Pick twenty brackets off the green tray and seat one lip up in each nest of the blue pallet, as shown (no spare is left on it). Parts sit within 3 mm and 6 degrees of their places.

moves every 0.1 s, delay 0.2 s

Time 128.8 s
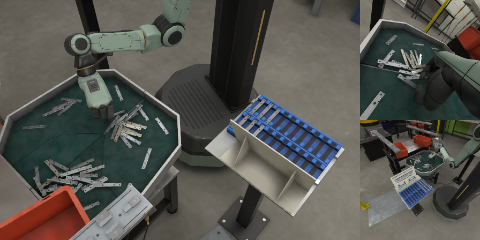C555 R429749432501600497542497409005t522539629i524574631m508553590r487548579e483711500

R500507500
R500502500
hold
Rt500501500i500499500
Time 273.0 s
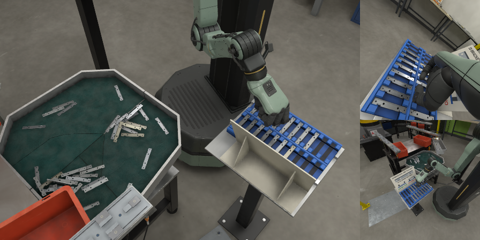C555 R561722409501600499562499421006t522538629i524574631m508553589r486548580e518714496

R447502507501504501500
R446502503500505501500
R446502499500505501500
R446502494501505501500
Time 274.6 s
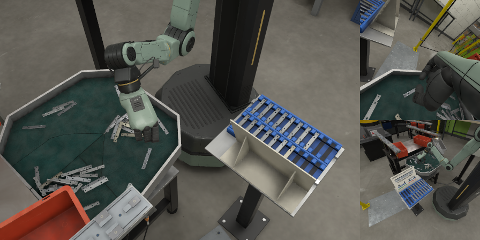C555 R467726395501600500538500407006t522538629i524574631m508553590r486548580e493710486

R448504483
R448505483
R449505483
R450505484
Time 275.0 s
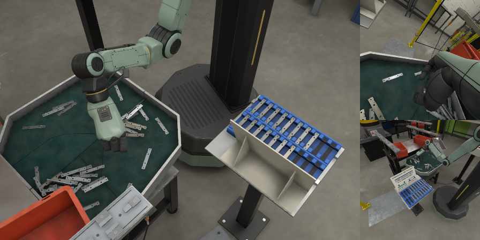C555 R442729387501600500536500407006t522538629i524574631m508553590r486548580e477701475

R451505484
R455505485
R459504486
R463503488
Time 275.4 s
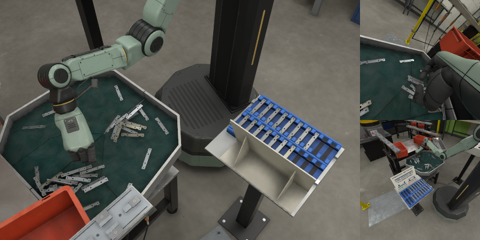C555 R423731380501600500536500407006t522538629i524574631m508553590r486548580e466692468

R468503490
R471503490
R475502491
R480501493
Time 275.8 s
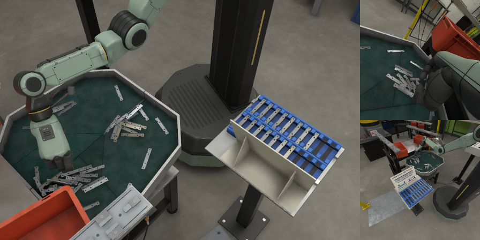C555 R405733375501600500536500407006t522538629i524574631m508553590r486548580e452675460

R489501496
hold
hold
R501501500
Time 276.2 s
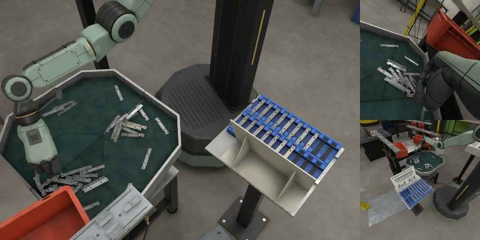C555 R400733373500600500536500407006t522538629i524574631m508553590r486548580e447667457

R508510503
R517520506499500499500
R522527507498500499500
R521529507
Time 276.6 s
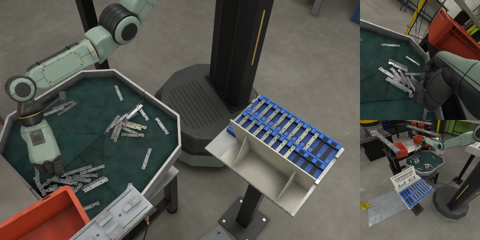C555 R402736374500600500536500407006t522538629i524574631m508553590r486548580e448670458

R516528506499500499500
R509525503499500499500
R503520501
R501515501
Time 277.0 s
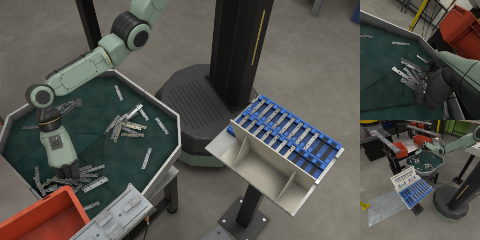C555 R410750376501600497536497407006t522538629i524574631m508553590r486548580e456681463

R500507501
hold
Rt500501500i500498500
Rt500504500i500495500
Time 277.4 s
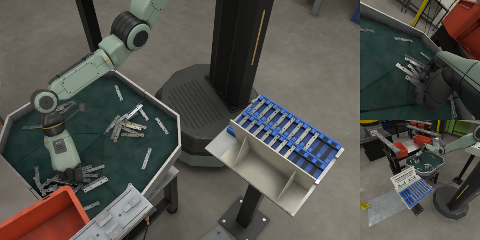C555 R411754377501600497536497407006t522538629i524574631m508553590r486548580e455681463

hold
Rt500504500i500495500
Rt500503500i500495500
Rt500503500
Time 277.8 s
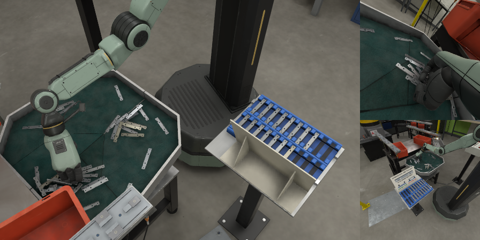C555 R411754377501600497536497407001t522542629i524570630m508553590r486548580e455681463

Rt500500499i500499499
Rt501502498i501497498m500500498r500500498
Rt501504497i501495497m500499496r500500496
Rt501505497
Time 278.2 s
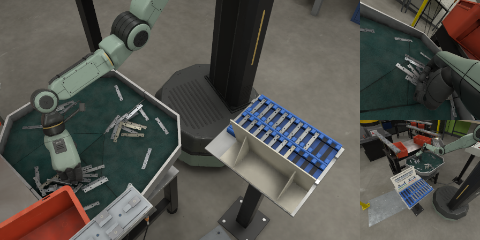C555 R411754377501600497536497407000t522542629i524568631m508553590r486548580e455681463

Rt501506498i501494498m500500496r500500496
R500497500m500500496r500500497
R500493500t501506497m500500496r500500497
R500489499m500500496r500501497
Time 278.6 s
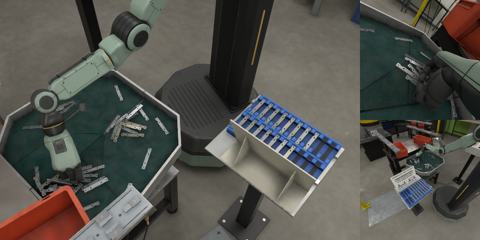C555 R411753377501600497536497407000t522542629i525567631m508552584r486548574e455681463

R500486500
R500481500t501507497m500500496r500501497
R500479500
R500486500m500501497r500501497
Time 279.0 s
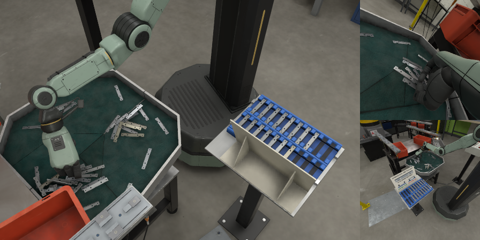C555 R411748377501600497536497407000t522542629i525567631m508552580r486549571e456682464

hold
hold
Rm500501499r500502499
R502499501
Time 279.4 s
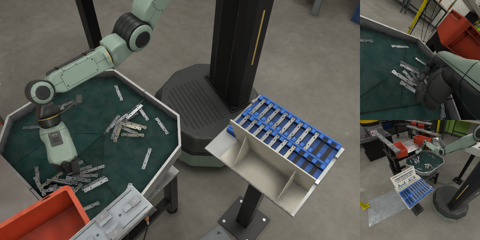C555 R411744377501600497536497407000t522542629i525567631m508553577r486550568e456683464

R513495505
R525492509500499499500
R535490513500498499500
R540488515500498499500
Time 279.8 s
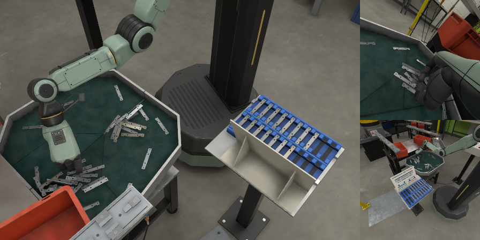C555 R415742378501600497536497407000t522542629i525567631m508554576r486552567e459685466

R544487516501497498500
R547486517501496498500
R548485518501496498500
R549485518501496498500
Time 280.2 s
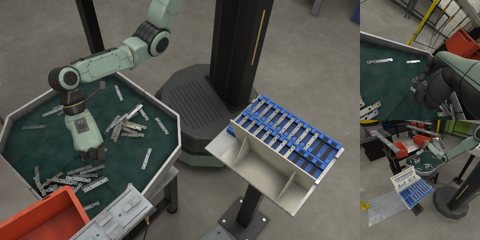C555 R433736385502600497539496408000t522542629i525567631m508554576r486552567e470697473

R549486518501495498500
R549488518502495498500
R549489518502495498500
R550491519501495498500
